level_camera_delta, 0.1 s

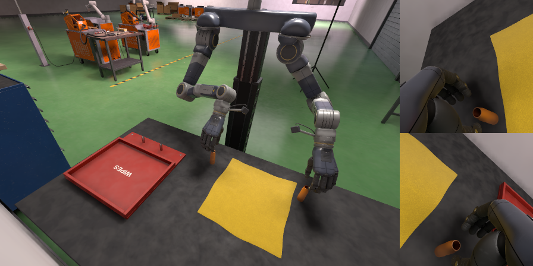R 81 546 643, 0 100 0, -48 0 -88, 42, tips 15 19 124, 21 74 125, 4 77 125, -12 78 122, -28 80 109. L 425 546 447, 0 100 0, 16 0 99, 45, tips 15 -18 124, 21 -77 126, 4 -78 125, -12 -78 122, -28 -80 109. Base. Camera 654, 2 59 80, 100 -3 0

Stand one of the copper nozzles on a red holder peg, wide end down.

R499499500500500500505t500497500i500503501m500500500r500500500l500500500 L499500499500500500501t500501500i500501500m500500500r500500500l500499500
